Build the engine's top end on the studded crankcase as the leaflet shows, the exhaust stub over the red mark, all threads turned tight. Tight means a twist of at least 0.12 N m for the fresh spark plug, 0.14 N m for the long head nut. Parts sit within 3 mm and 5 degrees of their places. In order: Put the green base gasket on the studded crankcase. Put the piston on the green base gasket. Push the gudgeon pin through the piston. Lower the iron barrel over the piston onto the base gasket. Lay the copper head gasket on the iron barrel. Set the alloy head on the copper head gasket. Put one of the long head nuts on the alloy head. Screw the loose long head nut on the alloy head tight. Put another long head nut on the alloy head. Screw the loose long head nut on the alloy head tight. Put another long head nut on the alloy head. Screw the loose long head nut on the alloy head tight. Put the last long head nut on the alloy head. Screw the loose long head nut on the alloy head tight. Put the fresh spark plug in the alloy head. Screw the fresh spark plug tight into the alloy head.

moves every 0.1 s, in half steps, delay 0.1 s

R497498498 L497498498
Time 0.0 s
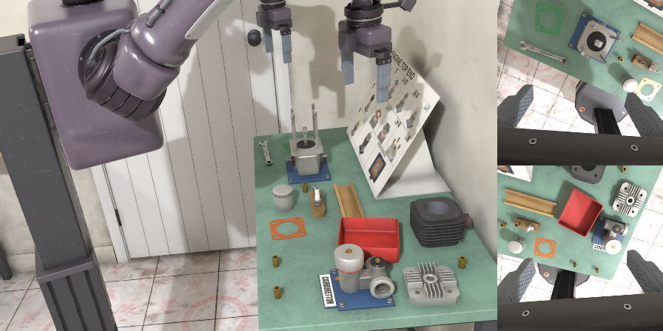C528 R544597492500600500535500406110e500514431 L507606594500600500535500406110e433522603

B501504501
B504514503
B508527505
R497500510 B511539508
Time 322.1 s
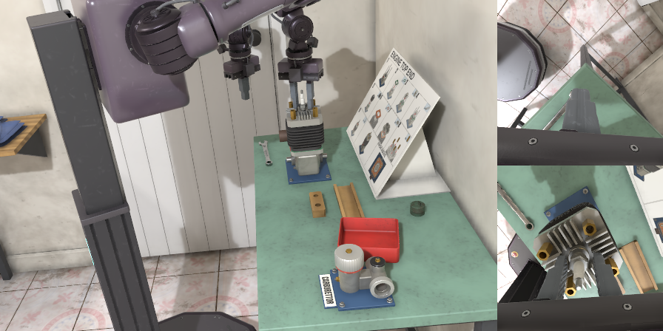C528 R521640587500600500596500472031e521543518 L480655654500600500578500562000e415554670

R497498498500386500500e485470514
R500498497500384500500
R500498497500382500500
R498500496500382500500e481468516
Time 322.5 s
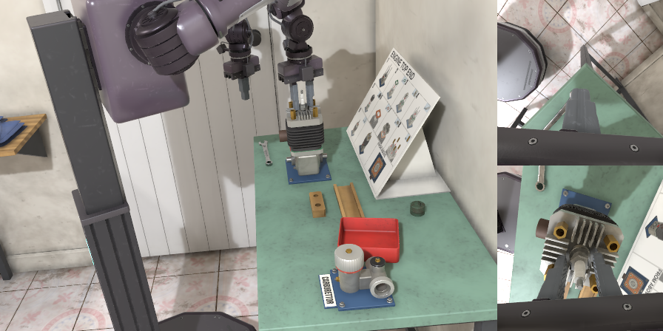C528 R521640587500600500583500555031e518536520 L479655654500600500578500562000e415554670

R498500496500384500500
R500498497500384500500
R500498497502384501500e474470518
R500498497502384501500e479478515
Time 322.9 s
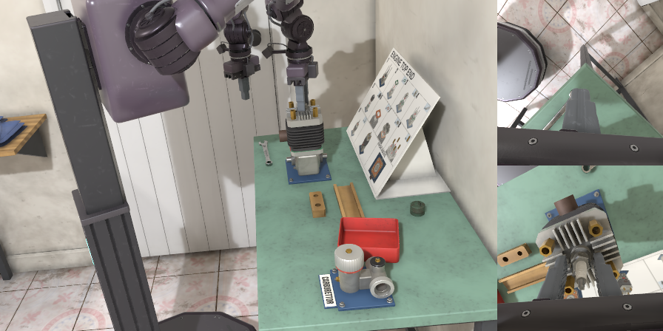C528 R521640587500600500509500600031e513528523 L479655654500600500578500562000e415554670

R498498496500384500500e489490512
R497498498500384500500e497500508
R500498497500382500500e502506504
R500500497500382500500e500504503
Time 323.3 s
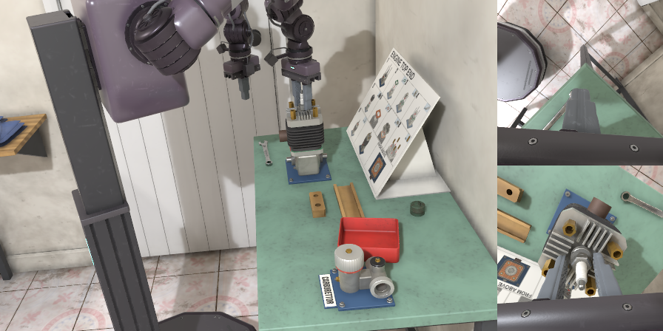C528 R521640587500600500429500570031e512527524 L479655654500600500578500562000e415554670

R500498497500384500500e499502504
R498498496500384500500e496500505
R498498496502384501500e499502504
R498500496500382500500e503506502
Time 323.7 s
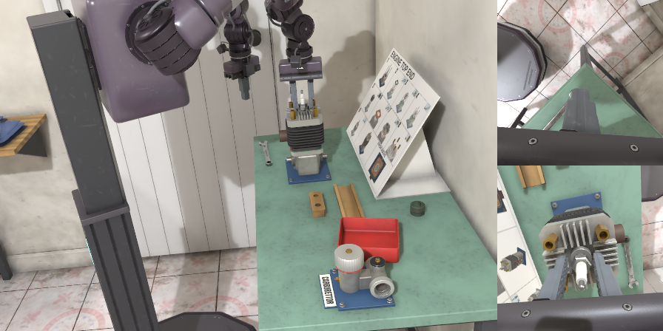C528 R521640587500600500401500489031e512526524 L479655654500600500578500562000e415554670

R500498497500382500500e499504504
R500500497500386500500e496500505
R498498499500396500500e504510501
R498498499500410500500e508514499
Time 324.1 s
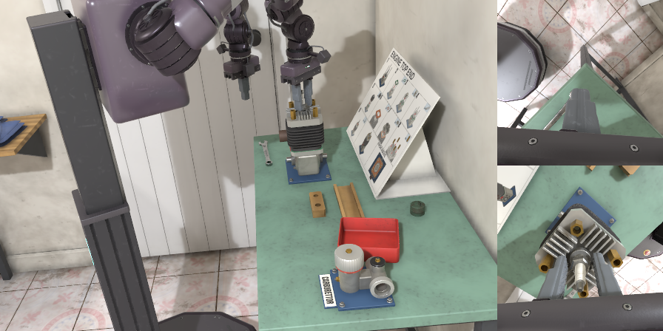C528 R521640587500600500445500417031e512527524 L479655654500600500578500562000e415554670

R500500497500434500500
R500498497500456500500
R498498496500478500500
hold
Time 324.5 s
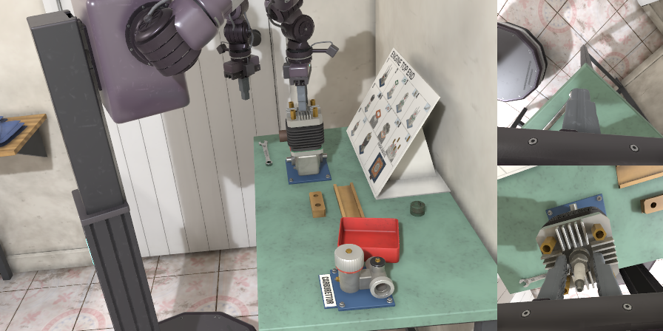C528 R521640588500600500486500401031e511526525 L480655654500600500578500562000e415554670

hold
hold
R500498497500502500469
R498498499500504500500
R497498498500508500500
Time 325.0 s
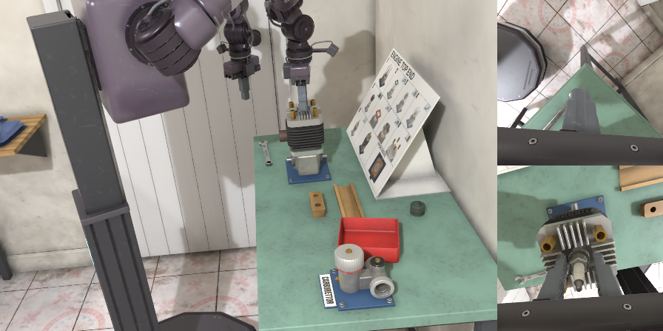C528 R521640587500600500486500401031e511526525 L480655654500600500578500562000e415554670

R498500496500516500500
R498500496502536501500
R499500494500558500500
R499500494500584500500
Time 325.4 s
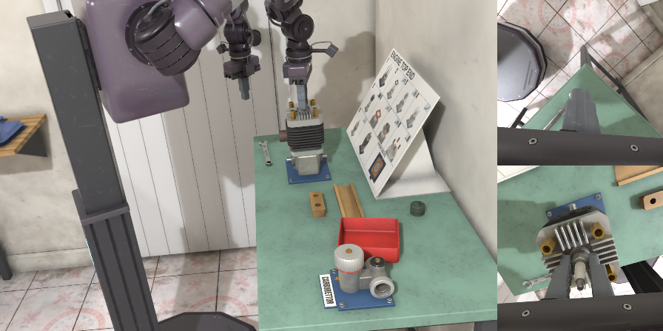C528 R521640588500600500466500406020e513529523 L479655654500600500578500562000e415554670

R498500496500606500500
R498500496500614500500
R500500497500616500500
R500500497500618500500
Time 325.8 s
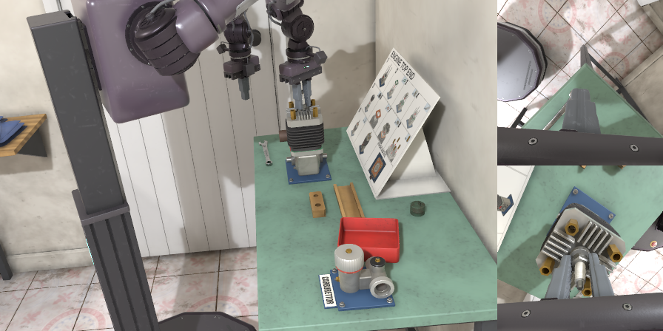C528 R521640588500600500409500458020e518536520 L479655654500600500578500562000e415554670

R500500497501618498500
R501500496500616500500
R501500496500616500500e511528495
R501500496500618500500
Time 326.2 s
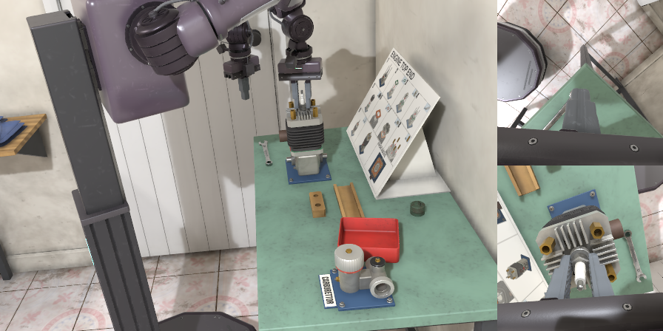C528 R520640588499600500410500544020e522543518 L479655654500600500578500562000e415554670

R501500496500618500500e504518501
R502500497498616499500e501510506
R502500497498616499500e497498508
R502500494498618499500e498502506
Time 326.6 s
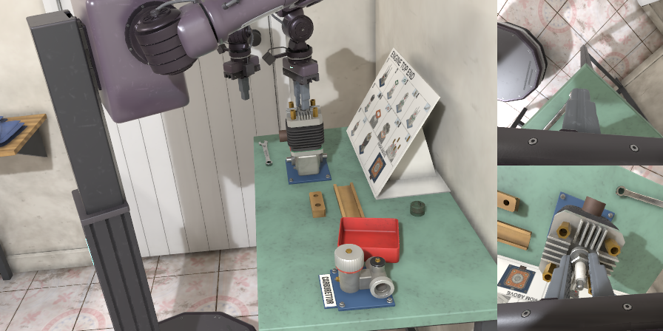C528 R520640588499600500478500597020e522545518 L479655654500600500578500562000e415554670

R502500494498618499500e498502506
R502500494498618499500e498500506
R502500494498618499500e498502506
R502500494498616499500e497498508
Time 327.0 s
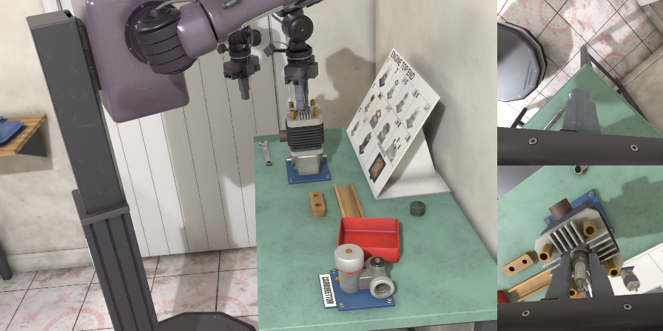C528 R520640588500600500562500578020e522546517 L479655654500600500578500562000e415554670

R502500494498616499500e498502506
R502500494498618499500e498500506
R500500493500616500500e498502506
R500500493500604500500e497498508
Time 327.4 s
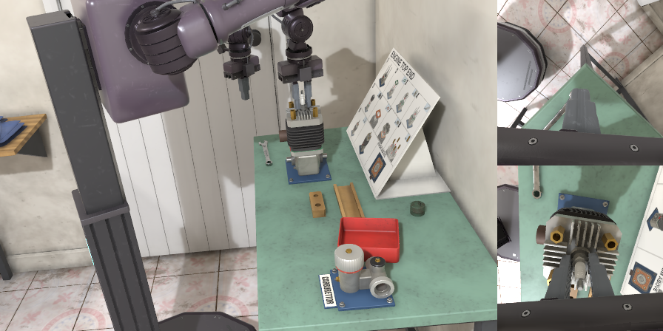C528 R521640588500600501600500490020e522545517 L479655654500600500578500562000e415554670

R500500493499588502500
R500500493499566502500
R500500493500544500500
R500500493500522500500
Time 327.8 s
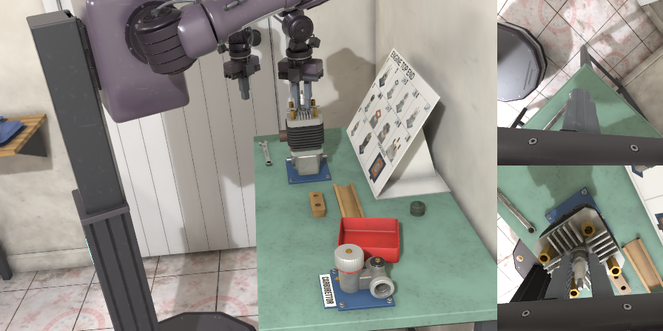C528 R521640588500600500583500445020e523548517 L479655654500600500578500562000e415554670

hold
hold
R498498496500500500500
hold
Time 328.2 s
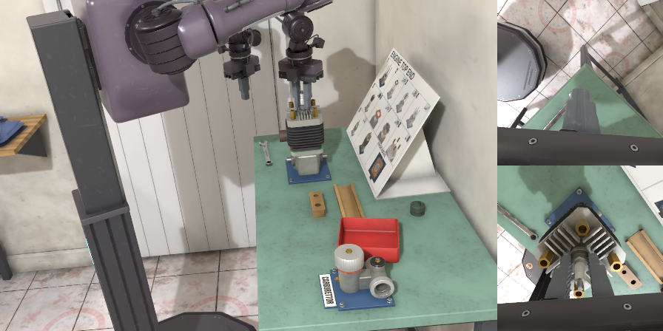C528 R521640588500600500579500439020e523548517 L479655654500600500578500562000e415554670

hold
hold
R498498496500500500500
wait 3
R498498496500498500511
R499498494
R500500493500494500500e495488506
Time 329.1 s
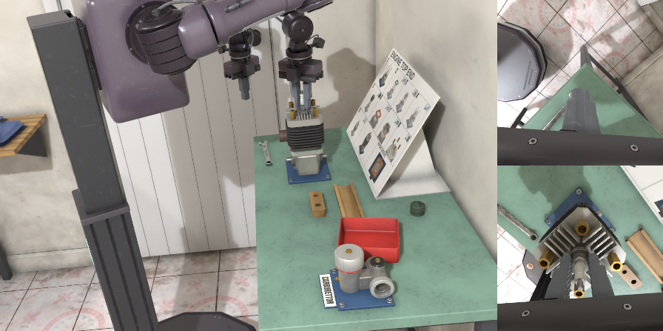C528 R521640588500600500579500439020e523548517 L480655654500600500578500562000e415554670

R499500494500490500500e493482510
R498498499500484500500e493484510
R498498499500466500500
R500498497500442500500
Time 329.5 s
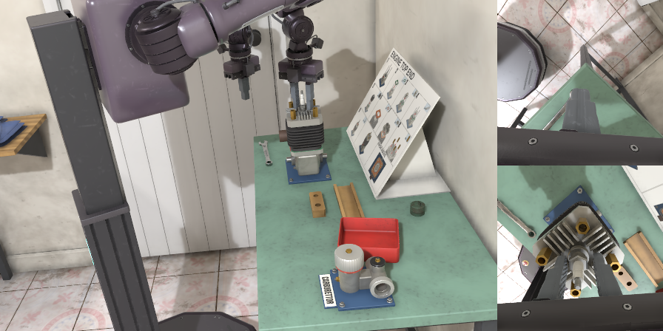C528 R521640587500600500585500448031e522544518 L479655654500600500578500562000e415554670

R500498497500416500500
R498498496500394500500
R498500496500384500500
R497498498500384500500
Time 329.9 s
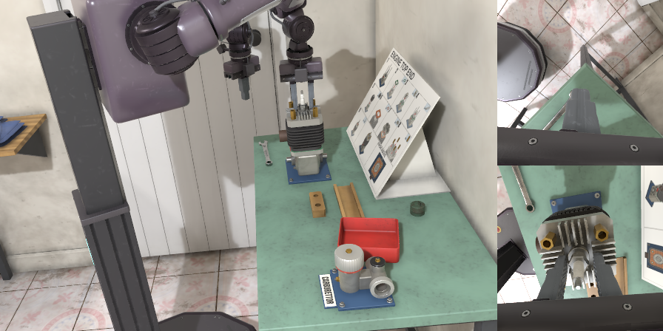C528 R521640587500600500599500514031e520539519 L480655654500600500578500562000e415554670

R498498499500384500500e482470514
R500498497500382500500
R500498497500384500500e479468515
R498498496502384501500
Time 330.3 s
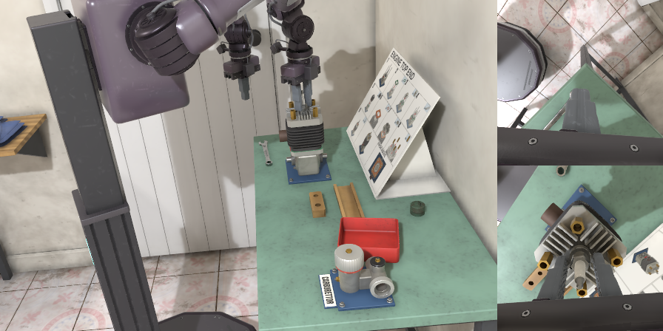C528 R521640587500600499551501586031e516532522 L479655654500600500578500562000e415554670

R498498496502384501500
R500500497500384500500
R500500497501384498500e485488517
R498498496500382500500e496498505
